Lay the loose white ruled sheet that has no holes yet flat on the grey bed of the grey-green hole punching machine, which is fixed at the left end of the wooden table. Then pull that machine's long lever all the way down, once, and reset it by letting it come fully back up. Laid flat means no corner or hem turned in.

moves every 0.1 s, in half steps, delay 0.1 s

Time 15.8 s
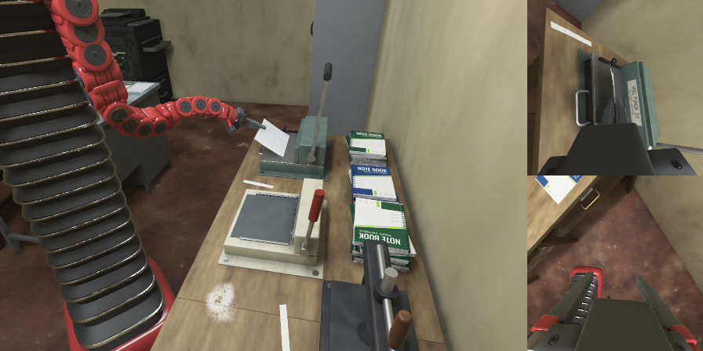C533 R344585291500600500417500444080e317519332 L497647555582550529555417490002e402613506

L524566494
L535546492
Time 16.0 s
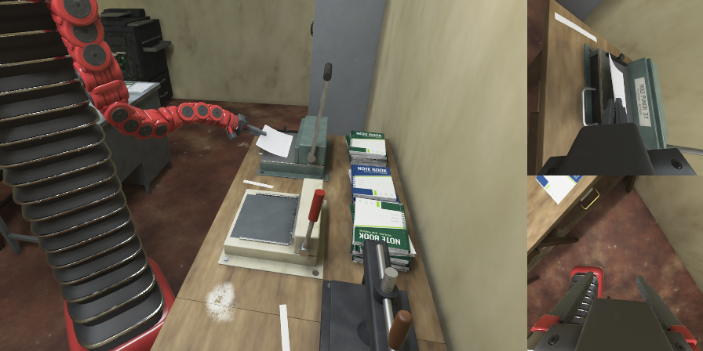C533 R344585291500600500417500444080e317519332 L498655555582550529555417490002e403615506

L545526490
L547514491
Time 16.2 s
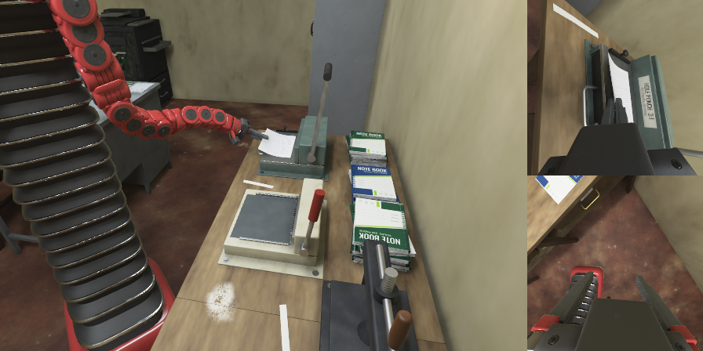C533 R344585291500600500417500444080e317519332 L501657555581550529555417490002e405615505

L544504492
L532496495
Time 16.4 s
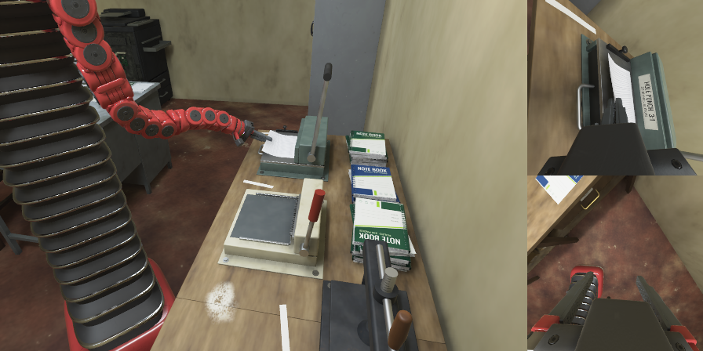C533 R344585291500600500417500444080e317519332 L505658554581550529555417490002e408615505

L519490497500500500516
L509488499
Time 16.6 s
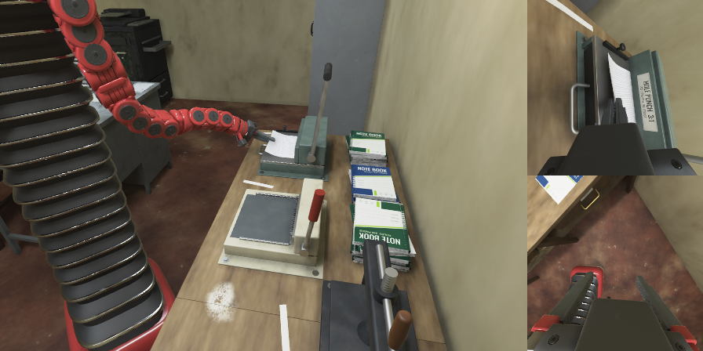C533 R344585291500600500417500444080e317519332 L508658553581550529555417490002e412615505

hold
hold
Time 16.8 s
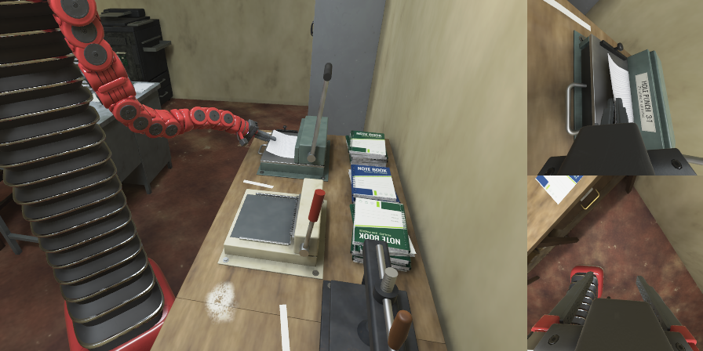C533 R344585291500600500417500444080e317519332 L508657553581550529555417490017e412615505

hold
hold
